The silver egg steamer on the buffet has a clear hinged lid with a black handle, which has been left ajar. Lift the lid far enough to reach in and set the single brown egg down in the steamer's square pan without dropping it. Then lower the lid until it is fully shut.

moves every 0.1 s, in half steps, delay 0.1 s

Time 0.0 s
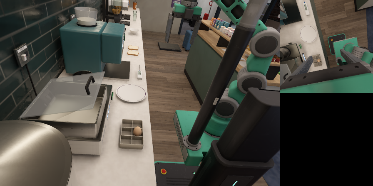C535 R551554444500600500600500503110e622534407

hold
R500494500
R500482500e500482500
R500466500e502464499
R500452500e500452500
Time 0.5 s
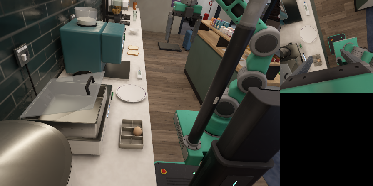C535 R551552444500600500600500503110e622533407

R502442499e494454502
R500448500e496456501
R500452500e498456501
R500460500e502456499
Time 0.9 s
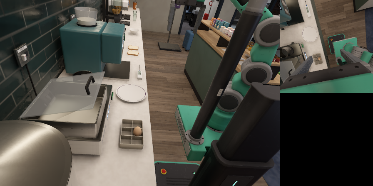C535 R551541444500600500600500503110e621523408

R500458500e502456499
R500464500e504456499
R500476500e505466496
hold
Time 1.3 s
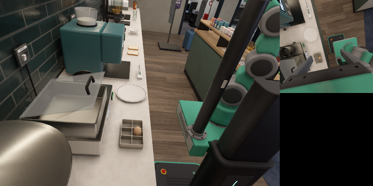C535 R551533444500600500600500503110e622514408

hold
hold
hold
R498500499500500500460
R484506490501500502460
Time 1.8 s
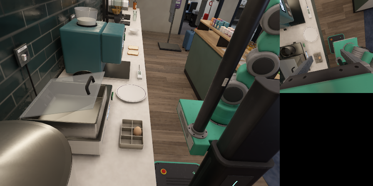C535 R551533444500600500600500503110e622512407

R464514479501500504460
R441524464502500508500
R423532454503500510460
R415536447502500512460
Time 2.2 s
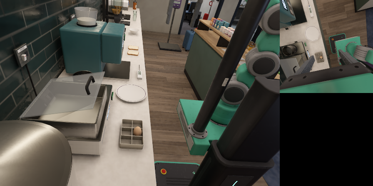C535 R544536440498600501600502503092e621512408

R410538444500500513460
R408538444500500515460
R408538444498500515465
R409538442498498515500
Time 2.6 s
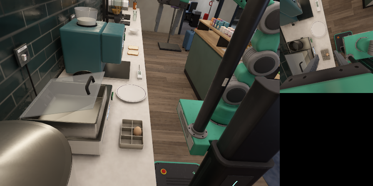C535 R527543429491600503600509502056e617513410

R410536444498498515500
R407536443496500516500
R407536443496500516500
R407538441496500514500
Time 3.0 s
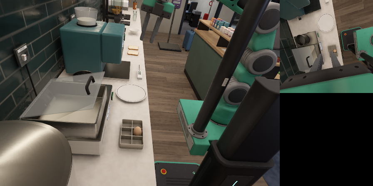C535 R509551418481598502598518503030e609514410

R409536440496498514500
R409538440496498516500
R409538440496498516500
R409540442496500514500
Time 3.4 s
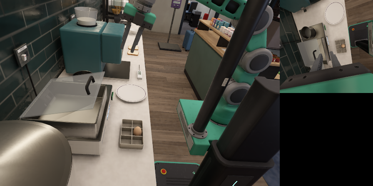C535 R490558407473596499596527503030e599516409

R411544448495500512500
R416552457495498512500
R422556463497498511500
R438552475
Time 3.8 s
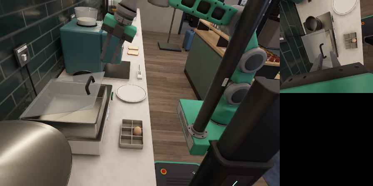C535 R473567396466594497594534503030e587520407

R454544487
R477524494
R491510499
R499498498499500502500
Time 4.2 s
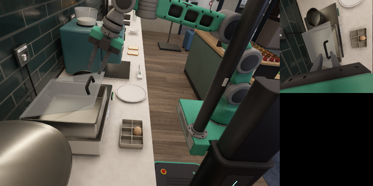C535 R463576392464593496593536503030e580524405

hold
hold
hold
R494516500
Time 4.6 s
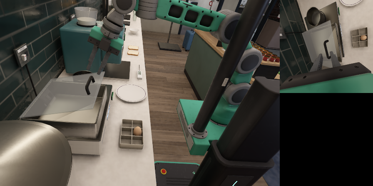C535 R463576392463593496593537503030e580524405

R485532500
R481546500
R480546498
R482544497
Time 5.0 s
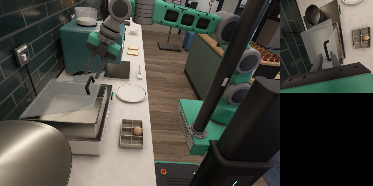C535 R460582392463593496593537503030e578525405

R485540498
R487528500
R494518500
hold
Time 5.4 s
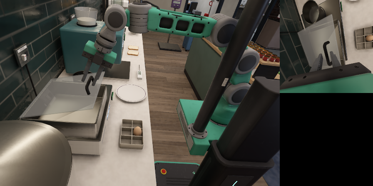C535 R457590392463593496593537503030e575528405

hold
R500500500
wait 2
R500500500500498500497
hold
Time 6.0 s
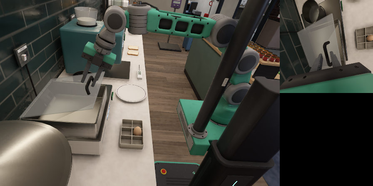C535 R457590391463593496593537503030e575528405

R500500500500500500500
hold
R502500499500500500497
hold
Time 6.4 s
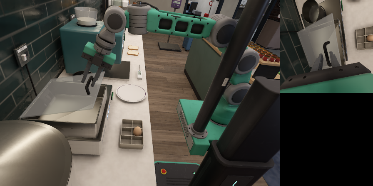C535 R457590391463593496593537503024e575528405

R500500500500500500497
R500500500
R500500500500500500497
hold
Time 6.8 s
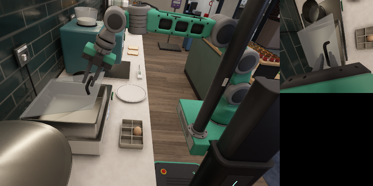C535 R457591391463593496593537503018e575528405

R501498502500500500497
hold
R500498500500500500497
hold
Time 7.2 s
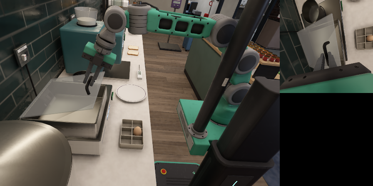C535 R457591391463593496593537503013e575528405

R498498499501500502497
hold
R498498499500500500497
hold
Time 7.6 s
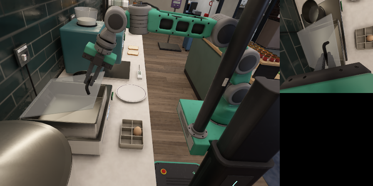C535 R457591391463593496593537502012e575528405

R492488500501498504500
R483470499500498508500
R470448499500498513500
R460436498498498515500
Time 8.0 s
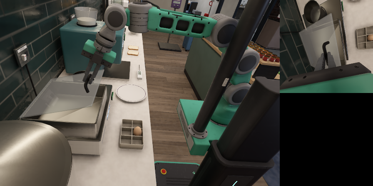C535 R456587391461592496592539502012e575528405

R449428499499498517500
R443432499499496517500
R439436498500496519500
R434438497498496520500
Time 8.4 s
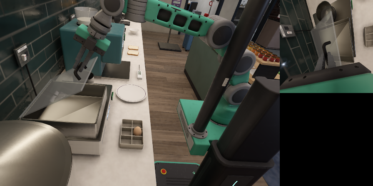C535 R447574391452588496588548502012e571529404

R432444496498496520500
R432452498500498519500
R443464497501498516500
R460476498
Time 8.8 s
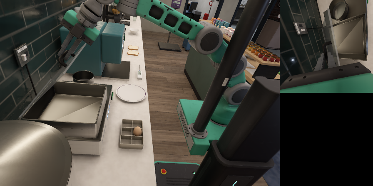C535 R435563391443582495582557501012e563535404

R477488499500496506500
hold
hold
hold
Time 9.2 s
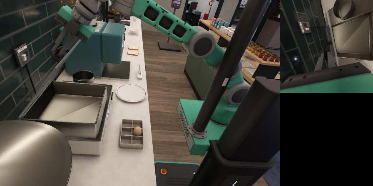C535 R431561391441580495580560501012e558540403

R496498499501496502509
hold
hold
hold
hold
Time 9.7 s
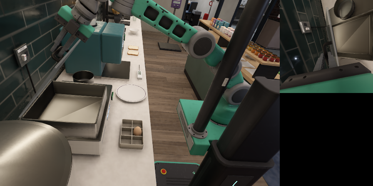C535 R431561391440580494580560502020e558540403

hold
R506490500
R519476500
R532458503
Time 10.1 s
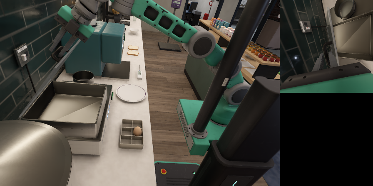C535 R431561391440580494580560503021e558540403

R541448504
R552452505502498499500
R569464508507492496500
R588482509513482494500
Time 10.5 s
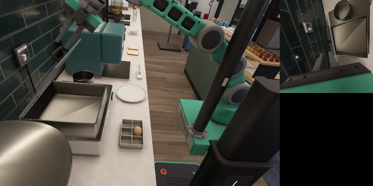C535 R438552391440580494580560503021e565533404

R597504508518476490500
R592528507521472487500
R580540503521470485500
R569550500520468483500
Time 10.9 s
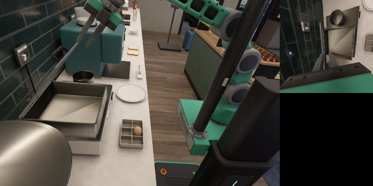C535 R456551393445583495580555522021e583521406

R560556498518468484500
R553560496518468484500
R551562495516468485500
R551564495516468485500
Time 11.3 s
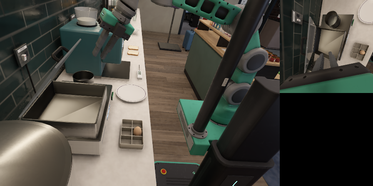C535 R469562393454589495578543546021e591518407

R549564496514468485500
R549562496514468485500
R549562498514468485500
R549560496514468485500
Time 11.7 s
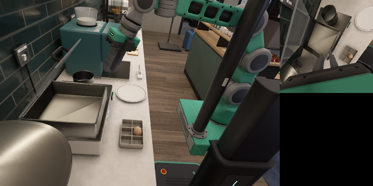C535 R479575392464593495568530567021e595518407

R551560497512466484500
R549560498510466484500
R549562498510466484500
R549562496510466484500
